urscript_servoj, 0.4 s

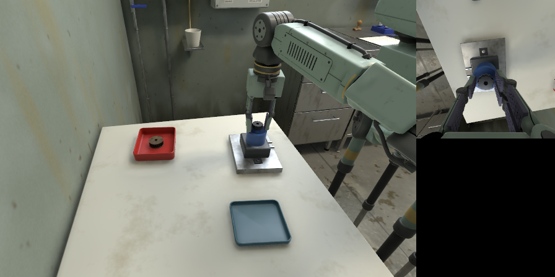R joints -56 113 61 125 -125 -98 27, 537 -89 978, 0 0 -100, 97 -26 0, 38. Torso joints 579. Base. Camera 788 432 1340, -16 -79 -60, -98 20 1
servoj([-0.9752, 1.9725, 1.0690, 2.1854, -2.1900, -1.7038, 0.4705])
rq_move(175)
set_torso([0.579])
set_base([0.000, 0.000, 0.0000])

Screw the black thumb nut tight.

servoj([-0.9740, 1.9692, 1.0690, 2.1894, -2.1853, -1.7049, -0.4368])
set_torso([0.581])
set_base([0.000, 0.000, 0.0001])
